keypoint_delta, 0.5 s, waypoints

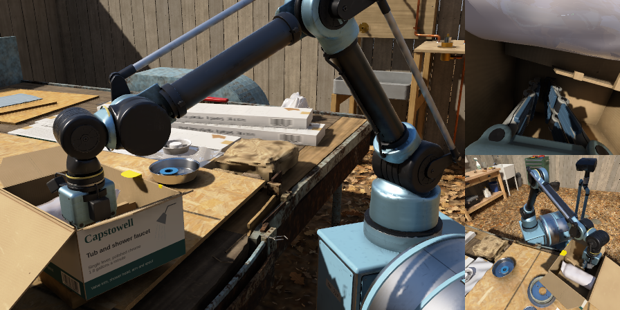R -264 483 781, 0 100 0, 71 0 71, 16. Camera 594, -1 33 94, 100 2 0

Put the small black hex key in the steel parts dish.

R500506500506500505494500494
